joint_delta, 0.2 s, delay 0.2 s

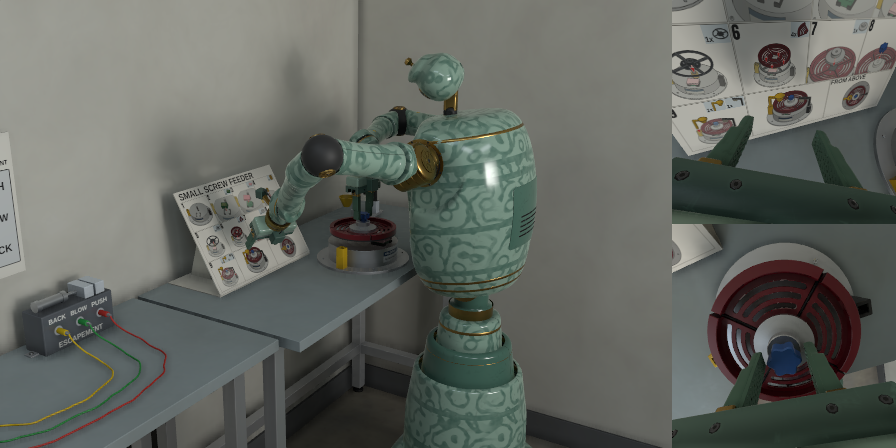R joints 103 13 -95 116 -120 101 79, 355 7 142, 0 1 -100, -12 -99 -1, 47. L joints -15 109 -6 126 36 -16 -115, 478 340 124, 65 -33 -68, -45 -89 -1, 70. Torso joints 283. Base. Camera -764 1918 784, 51 -81 -29, -84 -54 0

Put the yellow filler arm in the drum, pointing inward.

R553493454500563429034500 B500500500
